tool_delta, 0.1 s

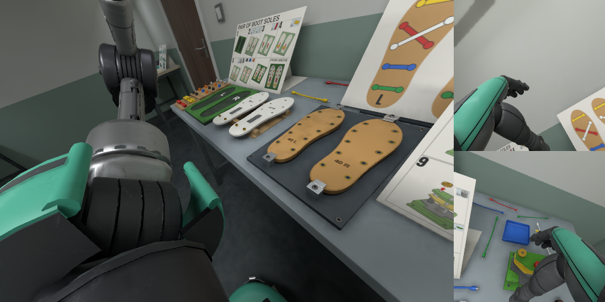R 507 78 -329, -5 97 25, 95 -3 32, 96, tips 15 -12 123, 21 106 124, 4 106 125, -13 107 122, -28 104 102. L 154 -150 297, 62 65 43, -54 76 -37, 96, tips 15 12 123, 21 -106 124, 4 -106 125, -13 -107 122, -28 -104 102. Base. Head 57 31. Camera 304, -17 64 75, 97 26 0

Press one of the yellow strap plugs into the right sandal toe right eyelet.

R497520515499506505500 L501500500500500500500 B500500500 E499500
